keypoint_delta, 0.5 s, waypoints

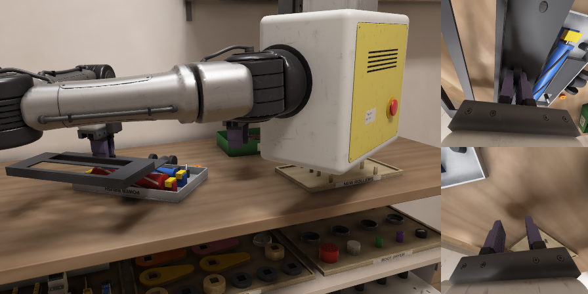R 40 253 962, 0 100 0, 35 0 94, 39. L -283 245 842, 0 100 1, 34 -1 94, 9. Base. Camera 352, -1 27 96, 100 3 0

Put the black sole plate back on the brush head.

R500500500 L578505615496501492502500509 B500500500
